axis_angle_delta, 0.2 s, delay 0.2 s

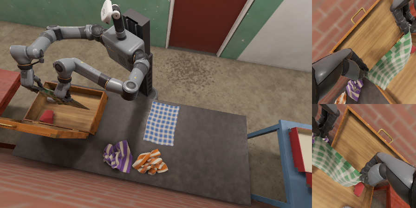R 644 -150 1175, 0 1 -100, 86 51 1, 0, tips 17 39 123, 24 51 125, 6 50 125, -13 47 121. L 579 32 1175, 0 0 -100, -98 -18 0, 0, tips 14 -40 124, 24 -52 125, 6 -51 125, -13 -48 121. Base. Camera 565 682 1999, -32 -22 -92, -62 79 3

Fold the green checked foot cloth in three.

right position: 0.0 0.0 0.0; rotation: -0.59 -0.78 -0.22 0.2; thumb: 0.6 4.0 -2.4; index: -0.2 -2.6 -1.4; middle: 0.0 -1.2 -0.7; ring: -0.1 0.1 0.0
left position: 0.0 0.1 0.0; rotation: -0.18 0.01 -0.98 0.1; thumb: 0.9 -4.2 -2.5; index: -0.2 2.6 -1.4; middle: 0.0 1.4 -0.8; ring: 0.0 0.0 0.0
base: 0.0 0.0 0.1
